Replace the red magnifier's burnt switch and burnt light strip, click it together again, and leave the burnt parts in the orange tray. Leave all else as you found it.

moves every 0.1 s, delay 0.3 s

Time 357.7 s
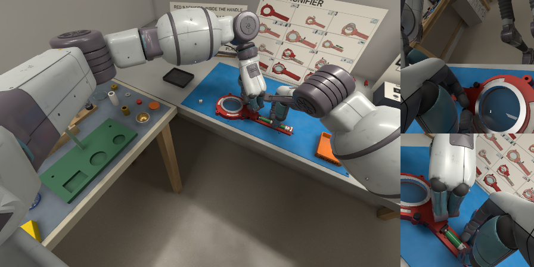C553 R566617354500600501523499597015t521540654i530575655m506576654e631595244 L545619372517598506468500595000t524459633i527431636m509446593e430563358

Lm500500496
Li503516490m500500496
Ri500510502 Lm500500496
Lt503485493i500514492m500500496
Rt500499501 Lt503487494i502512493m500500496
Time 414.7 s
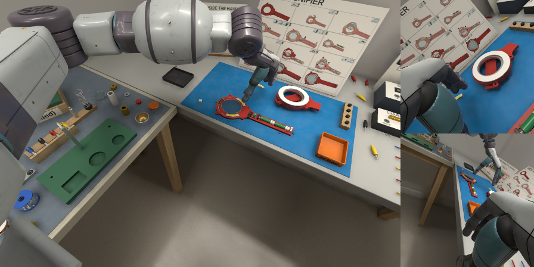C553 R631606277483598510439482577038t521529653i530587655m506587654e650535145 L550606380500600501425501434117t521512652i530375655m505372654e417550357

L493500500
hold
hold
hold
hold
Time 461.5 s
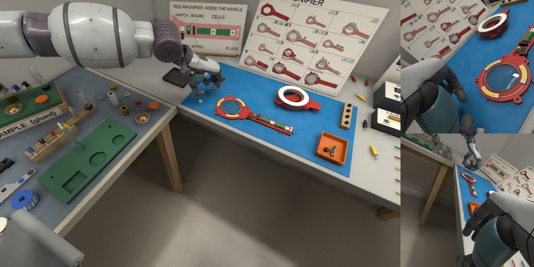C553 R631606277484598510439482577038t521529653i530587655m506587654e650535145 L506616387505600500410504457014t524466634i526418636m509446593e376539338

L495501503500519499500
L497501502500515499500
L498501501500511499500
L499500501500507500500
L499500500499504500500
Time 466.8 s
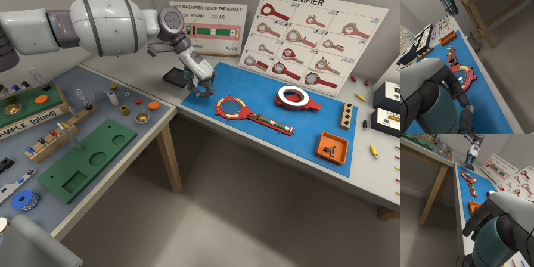C553 R631606277484598510439482577038t521529653i530587655m506587654e650535145 L500617384506600497419507559000t524458633i527431635m509445579e387546345

L498508502500519501500
L499512501500515501500
L500513500500509501500
L500512500
L499507500
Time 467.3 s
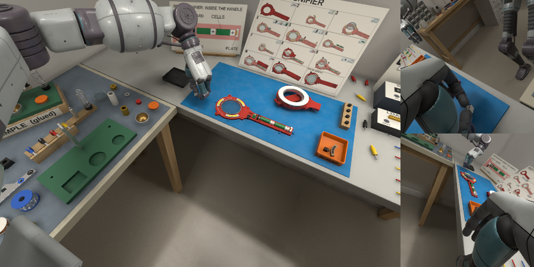C553 R631606277484598510439482577038t521529653i530587655m506587654e650535145 L499619385505600494447507584000t524458633i527431635m509445579e397547350

L499502500500500501500
hold
hold
Lt501496498m500499500
Lt500498499i500502499
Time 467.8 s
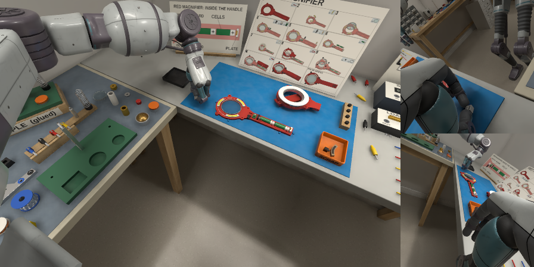C553 R631606277484598510439482577038t521529653i530587655m506587654e650535145 L499623385503600494451507587000t524458633i527431635m509445579e401549352

Lt500501500i500499500m500501500
Lm500501500
Lt500501500i500499500
Lt500501500i500499500
Lt500503500i500498500
Lt500507500i499493500m500500503
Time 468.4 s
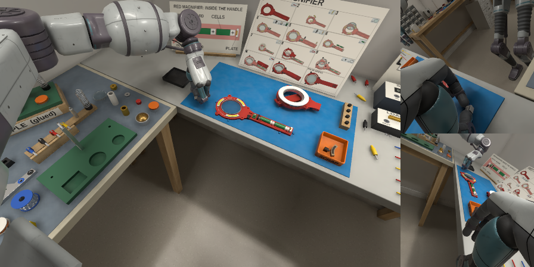C553 R631606277484598510439482577038t521529653i530587655m506587654e650535145 L499623385503600494451507587001t524459633i527429635m509445579e401549352

Lt500510502i498489500m500500507
Lt501506501m500501510
Lt500501500m500501509
Lm500500507
hold
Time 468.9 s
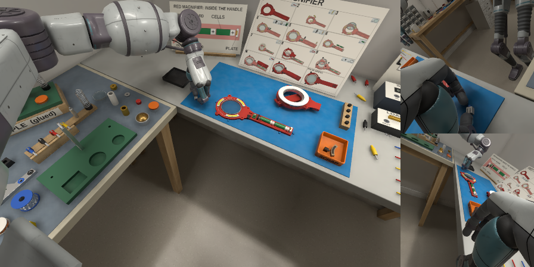C553 R631606277484598510439482577038t521529653i530587655m506587654e650535145 L499623385503600494451507587011t524465633i526423635m509445582e401549352

L500495500e500495501
L500488500m500500501e499492501
L500484500500495500500e493492498
L499485499500488501500
L498489499500481501500
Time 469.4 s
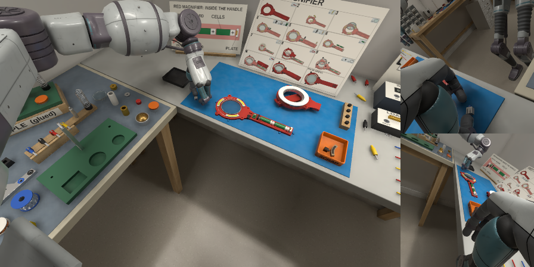C553 R631606277484598510439482577038t521529653i530587655m506587654e650535145 L499622385503600494451507587014t524466633i526418635m509446592e400547352

L498494499500475501500
L498498498500470501500e468494484
L497500498501468501500
L497500498501467501500
L497500498501467501500
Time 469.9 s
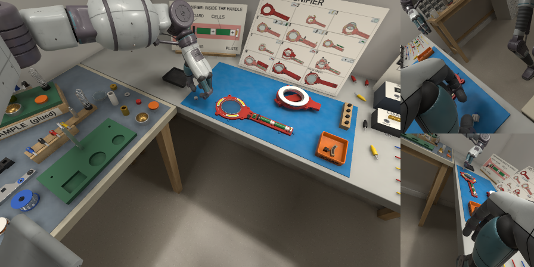C553 R631606277483598510439482577038t521529653i530587655m506587654e650535145 L499616384502600495426505567014t524466633i526418635m509446592e389544347

L497500498501466500500e471490481
L497500498501466500500
L497499498502468500500
L497501498502469500500
L498500498502470500500
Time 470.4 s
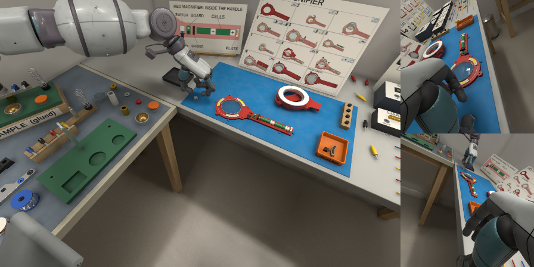C553 R631606277483598510439482577038t521529653i530587655m506587654e650535145 L497616384500600497402501517014t524466633i526418635m509446592e377541339

L498501498502471500500
L498500498502471500500
L498500498502470500500
L498500498502470501500
L498500499502468501500
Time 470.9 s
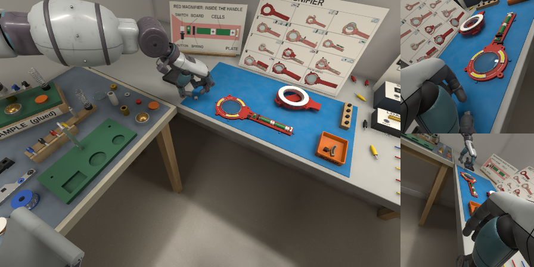C553 R631606277483598510439482577038t521529653i530587655m506587654e650535145 L495616383500600499410500456014t524466633i526418635m509446592e368539332

L498500499503467500500
L499500498503467500500e513504511
L498500498503467501500
L498500499503466501500
L498501499502466501500e529507520
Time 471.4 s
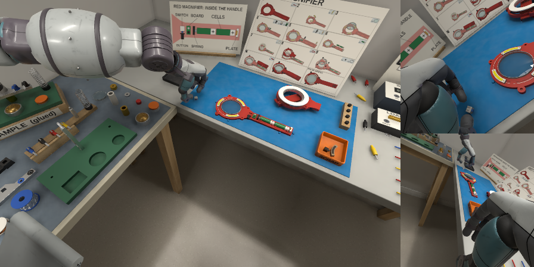C553 R631606277484598510439482577038t521529653i530587655m506587654e650535145 L494616382500600501445501416014t524466633i526418635m509446592e369541333

L498501499502468501500
L499500499503470501500
L499500498502473501500e529506517
L499500499502476501500
L498501499501481501500
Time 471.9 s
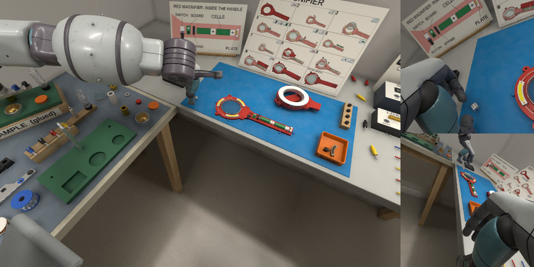C553 R631606277484598510439482577038t521529653i530587655m506587654e650535145 L492616382499600504509504401014t524466633i526418635m509446592e383545343

L499502499501485501500
L499503499501489501500
L500503500500493501500
L500502500500497501500
hold
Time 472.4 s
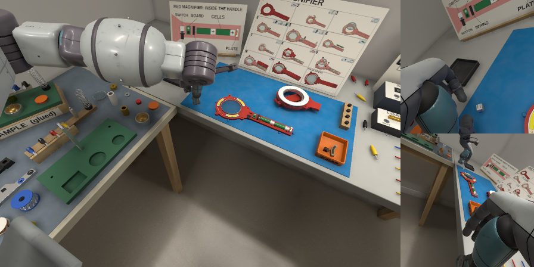C553 R631606277484598510439482577038t521529653i530587655m506587654e650535145 L492616381498600506545507411014t524466633i526418635m509446592e392548348

hold
L500500500500503500500
L502501503500520500500e480492491
L503501505500534500500
L503501507500526500500
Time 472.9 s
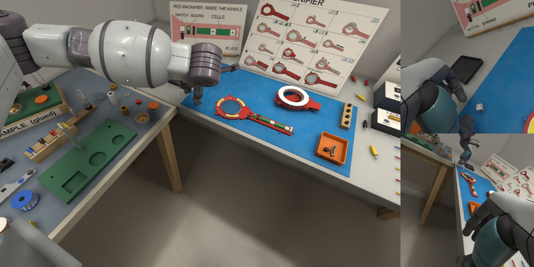C553 R631606277484598510439482577038t521529653i530587655m506587654e650535145 L492617381497600506548507413014t524466633i526418635m509446592e393549348

L504503507
L505505507500502499500
L504506505
L502507502
L500508500
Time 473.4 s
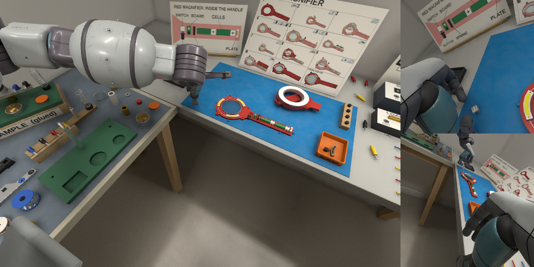C553 R631606277484598510439482577038t521529653i530587655m506587654e651535145 L494618384498600507516507401014t524466633i526418635m509446592e386547345

L499507500e502499501
L500505500
L501503500
hold
L500501500
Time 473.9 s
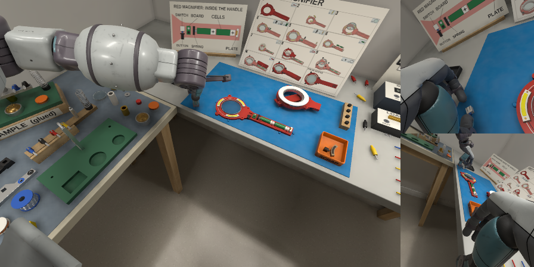C553 R631606277484598510439482577038t521529653i530587655m506587654e650535145 L494622385499600507516507401014t524466633i526418635m509446592e386547345

hold
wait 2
Lt500497500i500504500
Lt501495500i501505500
Li501505500
Lt500497500i501505500
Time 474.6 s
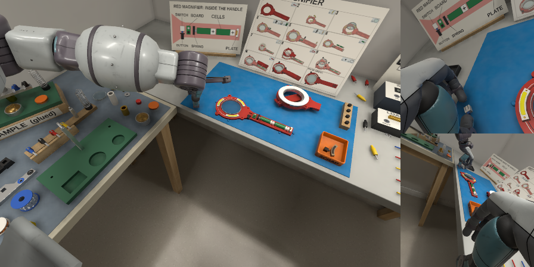C553 R631606277484598510439482577038t521529653i530587655m506587654e650535145 L494623385499600507516507401013t524466633i526418635m509446592e386547345

Li501505500
Lt500499500i501505500
Lt500498500i500505500
Lt500496500i500505500
Lt500496500i500505500
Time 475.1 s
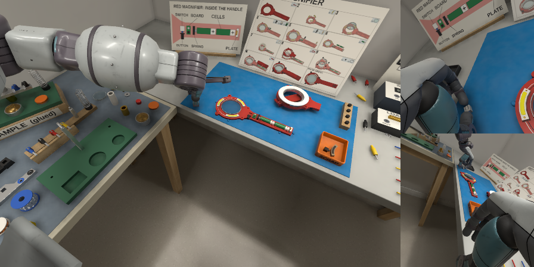C553 R631606277484598510439482577038t521529653i530587655m506587654e650535145 L494623385499600507516507401005t524461633i527426636m509446592e386547345

Lt500500499i500501499
Lt501498498i501503498m500500499
Lt501497498i501503497m500500496
Lt501495498i501504498
Lt500494498m500500496
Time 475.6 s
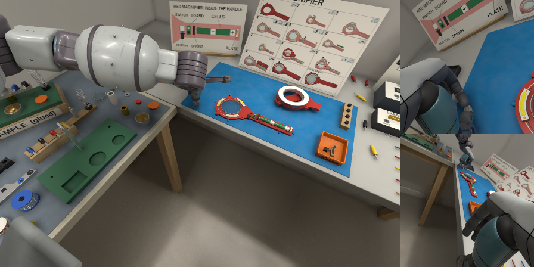C553 R631606277484598510439482577038t521529653i530587655m506587654e650535145 L494622385499600507516507401002t524460634i527430636m509446592e386547345

Li500505498m500500496
Lt501493498i501506498m500500496
L500499500m500500496
L500497500
L500495501i501506497m500500496
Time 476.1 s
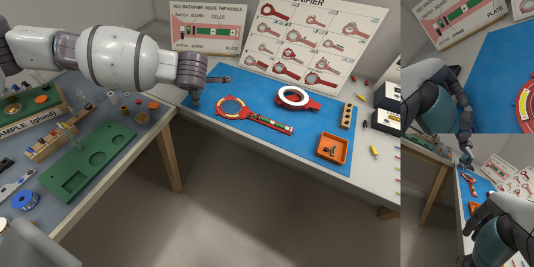C553 R631606277484598510439482577038t521529653i530587655m506587654e650535145 L494623385499600507516507401002t524460633i527430636m509446586e386547345

L500493500
L500490500
L501487499500501500500t500493497m500499498
L508484497499504500500
L519483492499509501500
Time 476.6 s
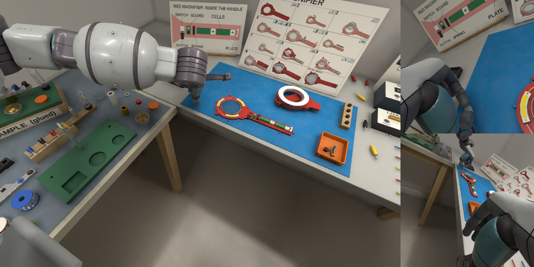C553 R631606277484598510439482577038t521529653i530587655m506587654e650535145 L494620385499600507515507401001t525460634i527430636m509446581e386547345

L531485487499514501500e515492509
L541489483498519501500
L548493480497522501500
L553497478497524501500e529499514
L555500477496524502500e535496516
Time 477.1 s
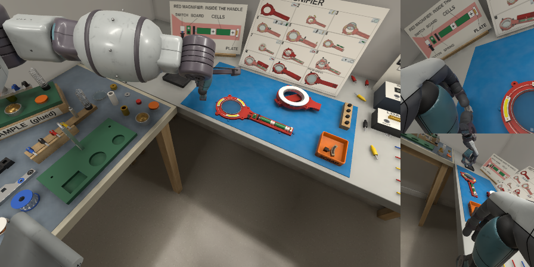C553 R631606277484598510439482577038t521529653i530587655m506587654e650535145 L507612380499600505495505400002t524460634i527430636m509445580e392543348

L554501478495523505500e542498516
L548503481495518509500e549497516
L540506485495512514500e557493516
L529508490495506516500e558493513
L520508494496502516500t500496498i500504498m500499499e550494509
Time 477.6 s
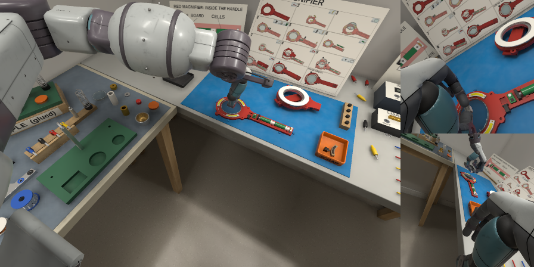C553 R631606277484598510439482577038t521529653i530587655m506587654e650535145 L535612368490600499456495411002t524460634i527430636m509445580e413542357

L512508496498500512500t500497499e537497505
L506507498499500506500t500500502i500500502m500501514
L501504499500500502500t500498502
L499501500t500497502
Lt500496501
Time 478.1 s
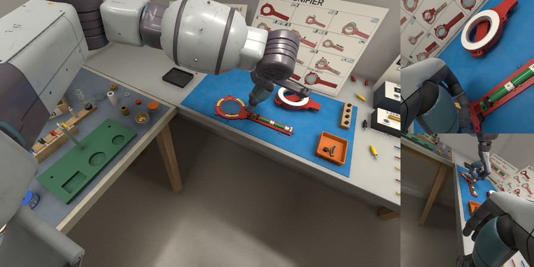C553 R631606277484598510439482577038t521529653i530587655m506587654e650535145 L543615364468594494454479414000t524453631i528436633m509444579e434540361

Lt500499499i500501499
Lt500498499i500503499m500500497
L500497500500502499500t500501499i500500499m500500498
L500493501501505499500t500507500i499492500m500500499
L499494501503510497500t500512501i498485500m500500502
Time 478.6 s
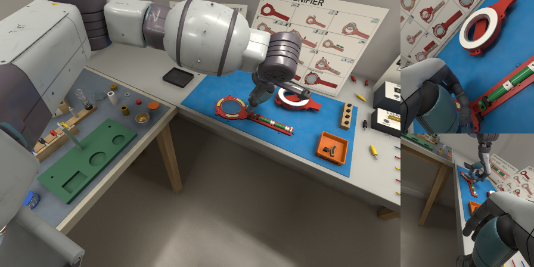C553 R631606277484598510439482577038t521529653i530587655m506587654e650535145 L544616364467594494454479414000t524452634i528434635m509446593e436540361

L499498501505516495500t500512500i498485500
L499500503507521494500t500508500
L499500503508523495500e473499496
L499501502508523496500
L499501503508523496500
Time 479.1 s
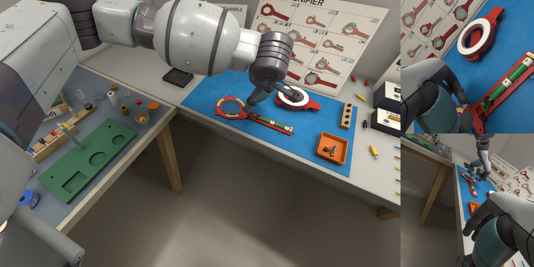C553 R631606277483598510439482577038t521529653i530587655m506587654e650535145 L544614366473596508434488426011t524464633i526419635m509446593e428540360

L499501503509522497500e475498495
L499501503510522499500
L500501503510522500500
L500501503511522501500
L499502503511522502500
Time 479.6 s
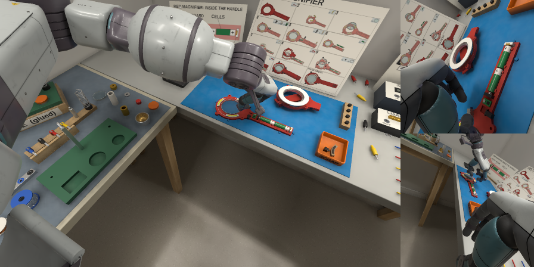C553 R631606277483598510439482577038t521529653i530587655m506587654e650535145 L544614368486593533409501459013t524465633i526418635m509446593e416539358

L499502503512521503500e489493497
L499502504512519504500
L500502503511517505500
L500501503509513504500
L499501502507510503500
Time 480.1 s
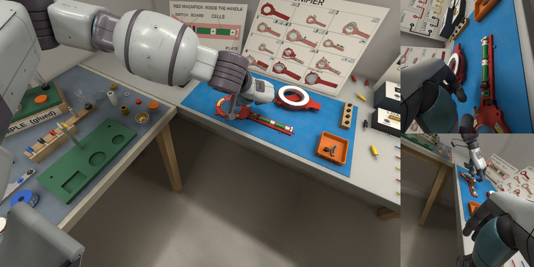C553 R631606277484598510439482577038t521529653i530587655m506587654e650535145 L544614371500583556400501498013t524465633i526418635m509446593e410536356

hold
L500500500501502501500
hold
hold
L502505500500494499500
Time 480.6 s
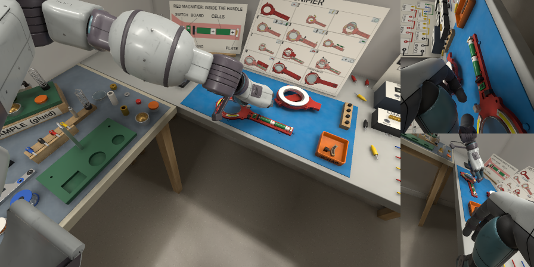C553 R631606277484598510439482577038t521529653i530587655m506587654e650535145 L545614372505577564401496513013t524465633i526418635m509446593e409535356

L504509500500490499500
L504510500500493500500
L502509500
L499508499
L499506499
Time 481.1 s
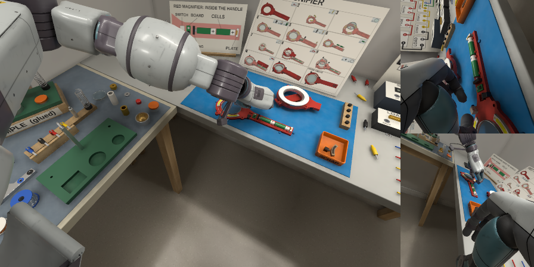C553 R631606277484598510439482577038t521529653i530587655m506587654e650535145 L545617372500577564400496505013t524465633i526418635m509446593e411538356

L500503500
L500502500
hold
hold
L500500500
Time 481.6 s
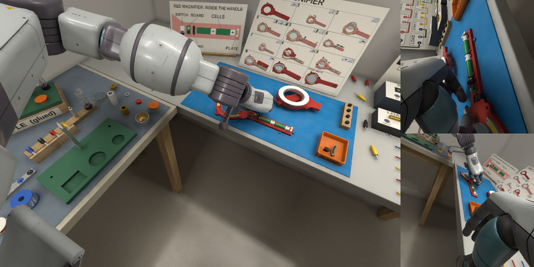C553 R631606277484598510439482577038t521529653i530587655m506587654e650535145 L545620372499577564400496504013t524465633i526418635m509446593e413540357

hold
Lt500498500i500502500
Lt500495500i501505500
hold
Li501505500
Li500505500
Li500505500
Lt500498500i500505500
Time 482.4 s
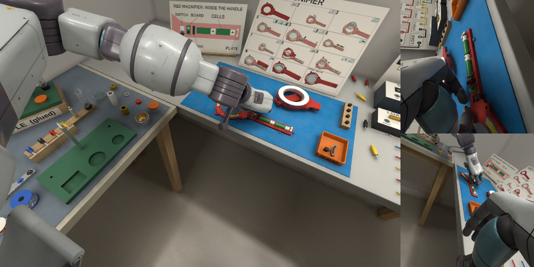C553 R631606277484598510439482577038t521529653i530587655m506587654e650535145 L545620372499577564400495504006t524461633i527423635m509446593e413541357

Lt500496500i501505500
Lt500500499i500501500
Lt500499498i500502498m500500499
Lt501497498i501504497m500501496
hold
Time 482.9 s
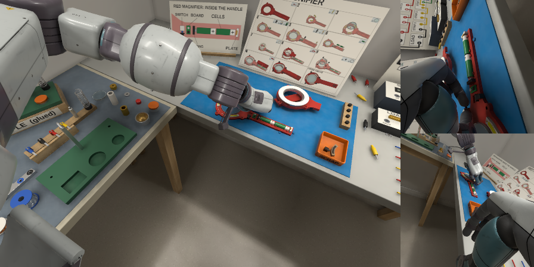C553 R631606277484598510439482577038t521529653i530587655m506587654e650535145 L545620372499577564400496504002t524459634i527428636m509446593e413541357

Lt501495499m500500496
Lm500500496
Lm500500496
Li500505498m500500496
hold
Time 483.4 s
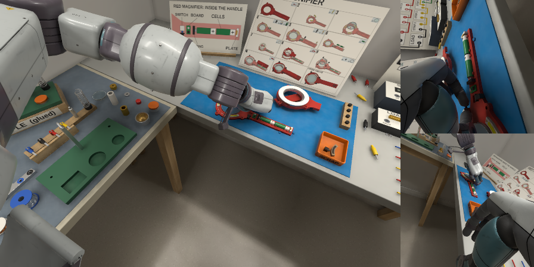C553 R631606277484598510439482577038t521529653i530587655m506587654e650535145 L545620372499577564400496504002t525459633i527428635m509446588e413541357

L500499500t500496498m500500496
L500497500e502495500
L500495500m500500496
L500494500
L500497500
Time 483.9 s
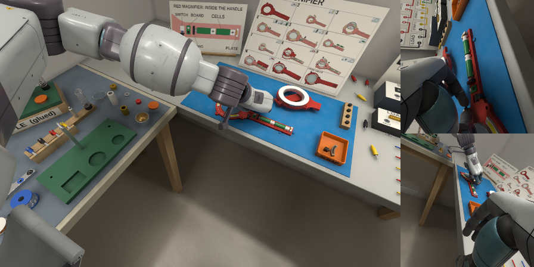C553 R631606277484598510439482577038t521529653i530587655m506587654e650535145 L545620372499577564400495504002t524459633i527428636m509446582e413540357

Lm500498499
L500500500
hold
L500499500
L498494501499500501500
L496490502498502504500
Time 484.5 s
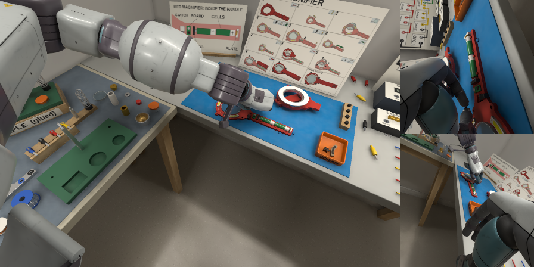C553 R631606277484598510439482577038t521529653i530587655m506587654e650535145 L545618372499577564400496504003t524459633i527428636m509444579e413539357

L489490506494506509500
L483493510489509514500
L479495512487511516500
L480497513486511516500t500496499e503475499
L479498514484512516500i500501500e501500500
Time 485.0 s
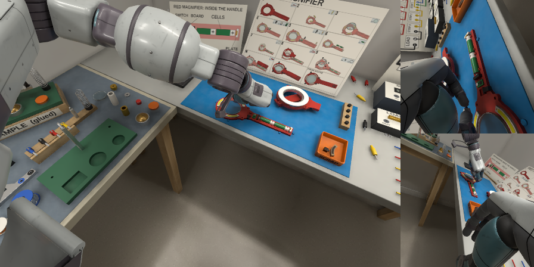C553 R631606277484598510439482577038t521529653i530587655m506587654e650535145 L541615374495581558402484513000t524457632i527431634m509444579e412529356

L482499511485511513500t500499502i500501502m499502514e501511501
L490499506492506507500t500497502i500502502
hold
Lt500496500
Lt500500499
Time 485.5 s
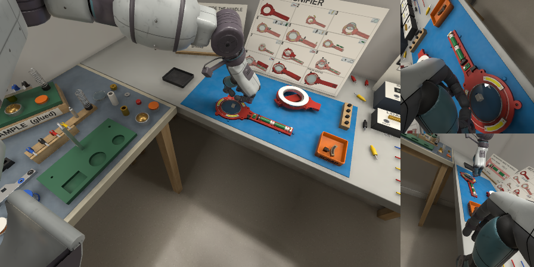C553 R631606277484598510439482577038t521529653i530587655m506587654e650535145 L531614379485590541412469536000t524454632i528433635m509446586e411525356

Lt500498498i501503498m500500499
Lt500498499m501500496
L500500500500498499500t500499500i500502499m500500497
L499499499499493496500t500503500i499496500m500500499
L498499497498487493500t500510501i498488501m500500502
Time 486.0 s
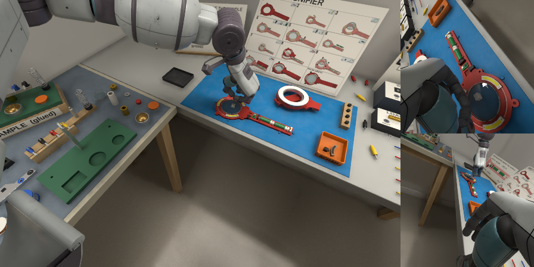C553 R631606277484598510439482577038t521529653i530587655m506587654e650535145 L531614379484590541413468537000t524452633i528435635m508446592e412525356

L498499496497480489500t500513502i498484500m500500503
L497499496496475487500t500511501
L497498496496472486500t500506500e477510492
L496499495495471487500t500502499e482509493
L497498495495471488500
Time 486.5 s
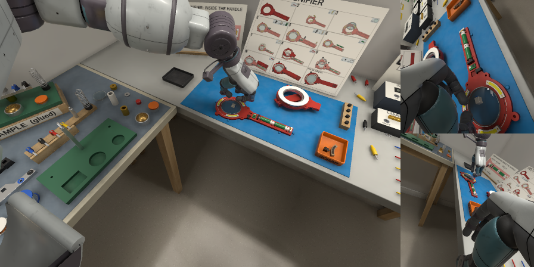C553 R631606277483598510439482577038t521529653i530587655m506587654e650535145 L530614377486594532402482510010t524464634i526420635m509446592e404528354

L497498495495470489500
L497498496494469490500
L497499496494469491500
L497499496494469492500e501510500
L497500495493469493500e506506502
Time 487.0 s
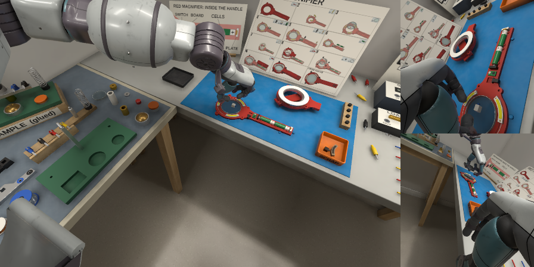C553 R631606277484598510439482577038t521529653i530587655m506587654e650535145 L529613374492598518408500461013t524465633i526418635m508446593e397533351

L498500495493472495500
L498501496494476497500
L499503498497484499500
L499506499498492500500
hold
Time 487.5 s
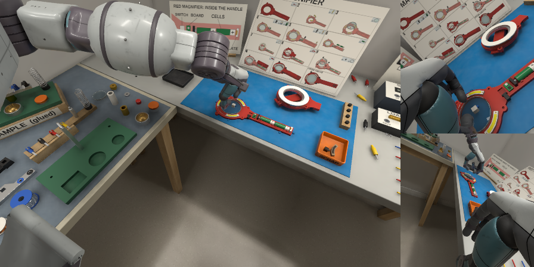C553 R631606277484598510439482577038t521529653i530587655m506587654e650535145 L527612371499600503442502418013t524465633i526418635m508446593e397539351

L500501500
hold
hold
L504503497
L508506495
L506508497
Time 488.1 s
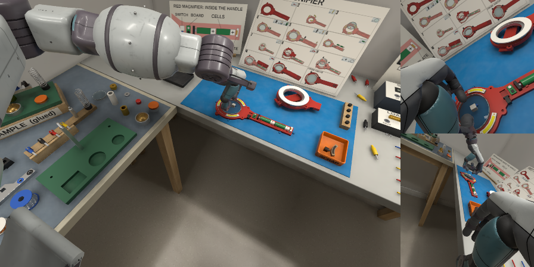C553 R631606277484598510439482577038t521529653i530587655m506587654e650535145 L527614371500600500452500412013t524465633i526418635m508446593e400541352

L501509499
L498507499
L498504499
L499501498
L499499497
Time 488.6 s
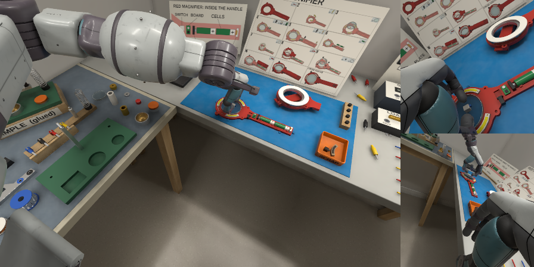C553 R631606277484598510439482577038t521529653i530587655m506587654e650535145 L529617369500600500452500412013t524465633i526418635m508446593e402543353

L499498497
L499497498e500495500
L499497498
L499498498
L498500497
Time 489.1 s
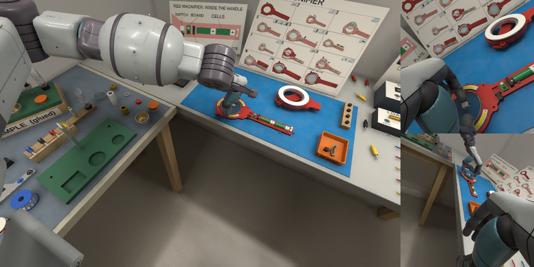C553 R631606277484598510439482577038t521529653i530587655m506587654e650535145 L528618368500600500452500412013t524465633i526418635m508446593e401543352

L498499497
L498499497
L498500496
L498500496
L499500497
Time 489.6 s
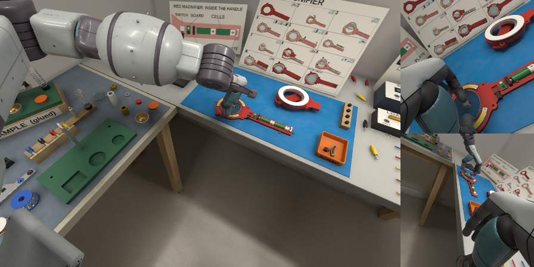C553 R631606277484598510439482577038t521529653i530587655m506587654e650535145 L527617367500600500452500412013t524465633i526418635m508446593e400542352

L499500499
hold
hold
hold
L500499500t500496500i500503500
